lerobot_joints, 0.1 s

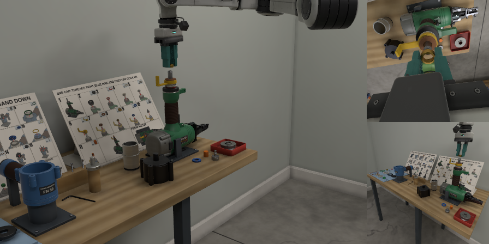R joints 31 91 -87 94 92 -93 50, 906 90 336, 0 0 -100, 23 -97 0, 25. Torso joints 487. Camera -342 912 555, 79 -55 -28, -58 -81 -3
{"j1.pos": 30.9, "j2.pos": 91.5, "j3.pos": -86.6, "j4.pos": 94.1, "j5.pos": 91.9, "j6.pos": -93.3, "j7.pos": 50.1, "grip.pos": 26, "t1.pos": 487.5}

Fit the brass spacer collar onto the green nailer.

{"j1.pos": 30.8, "j2.pos": 90.6, "j3.pos": -87.2, "j4.pos": 94.2, "j5.pos": 90.9, "j6.pos": -92.7, "j7.pos": 50.3, "grip.pos": 0, "t1.pos": 487.5}
